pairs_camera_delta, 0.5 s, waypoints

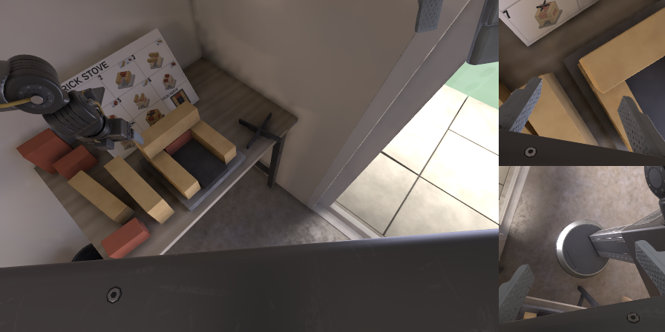R 193 -130 223, 23 77 60, -18 64 -75, 110. L -366 -72 683, -2 17 99, 100 -7 4, 83. Base. Camera 1497, 0 -48 -88

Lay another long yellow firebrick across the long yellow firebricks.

R: position x=+0 y=+0 z=+0 | L: position x=-66 y=+77 z=-35 rotation rx=-0.5 ry=-16.2 rz=-30.0 | base forward=+0 left=+0 turn_left=+0.0
